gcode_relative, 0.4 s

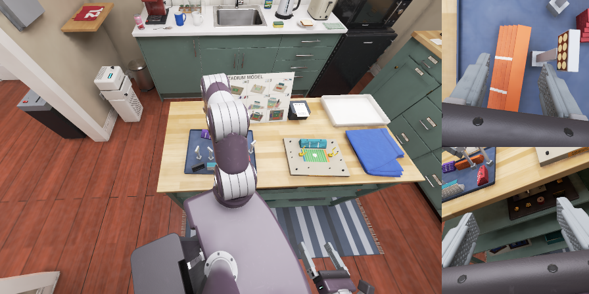R 252 -89 193, 29 87 -39, 90 -38 -19, 94. L 221 523 81, 43 -27 -86, -52 -86 1, 59. Base. Head 67 60. Camera -50 46 854, 20 47 -86, 92 -38 1

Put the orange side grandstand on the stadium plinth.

T2 G91 G1 X-0.3 Y0.2 Z-5.8 A-0.1 B0.3 C0.0 S59.3
